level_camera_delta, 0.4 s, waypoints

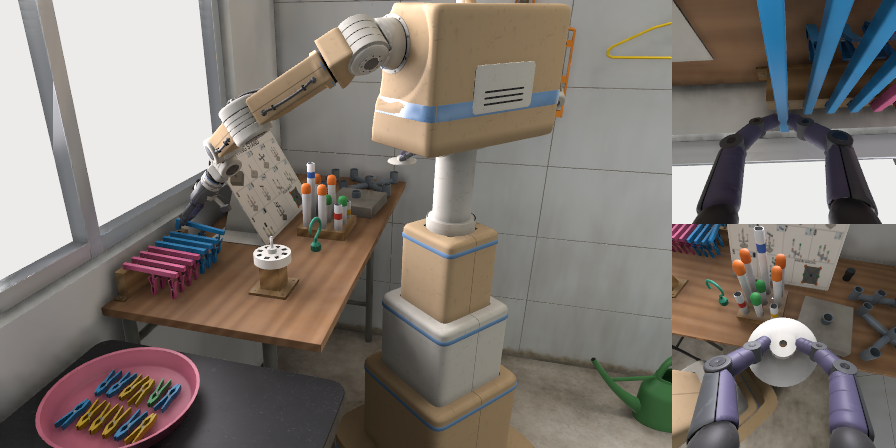R 211 414 1567, -76 65 9, 12 0 99, 27, tips 0 -23 146, 0 20 146. L -437 540 1341, -59 79 17, -28 0 -96, 5, tips 0 10 144, 0 -11 145. Base. Camera 648, 0 38 92, 100 1 0

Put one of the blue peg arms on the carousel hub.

R500500500501500501485t500506498i500490497 L513403489501499499495t500470480i500544467 B500500500
